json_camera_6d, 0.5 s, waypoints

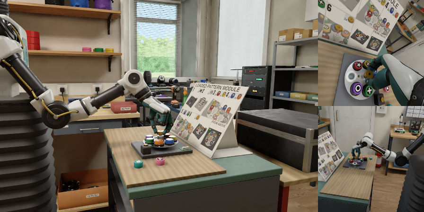R 5 96 915, -1 99 15, 99 3 -12, 20, tips 15 29 124, 25 65 125, 6 64 125, -9 41 57, -21 41 52. Base. Camera 317, 1 -99 -14
{"arm": {"position": [0.005, 0.096, 0.915], "rotation": [0.124, -0.148, 0.981, 0.992, 0.029, -0.121], "gripper": 0.020, "thumb": [0.015, 0.029, 0.124], "index": [0.025, 0.065, 0.125], "middle": [0.006, 0.064, 0.125], "ring": [-0.009, 0.041, 0.057], "little": [-0.021, 0.041, 0.052]}, "base": [0.000, 0.000, 0.000]}

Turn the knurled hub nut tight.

{"arm": {"position": [0.006, 0.096, 0.916], "rotation": [0.952, -0.038, 0.304, 0.307, 0.136, -0.942], "gripper": 0.005, "thumb": [0.017, 0.044, 0.120], "index": [0.023, 0.056, 0.123], "middle": [0.006, 0.059, 0.123], "ring": [-0.010, 0.042, 0.056], "little": [-0.021, 0.041, 0.052]}, "base": [0.000, 0.000, 0.000]}
